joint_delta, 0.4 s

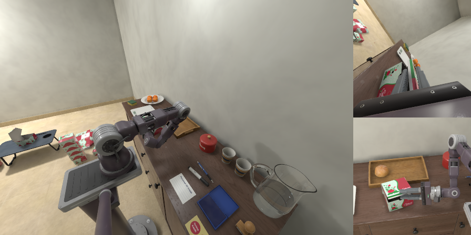R joints -7 86 14 133 117 87 -115, 323 335 117, 19 97 -11, 29 6 96, 24. Camera 156 -384 607, 44 72 -54, 85 -52 0

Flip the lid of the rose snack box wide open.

R525446458254191431836500
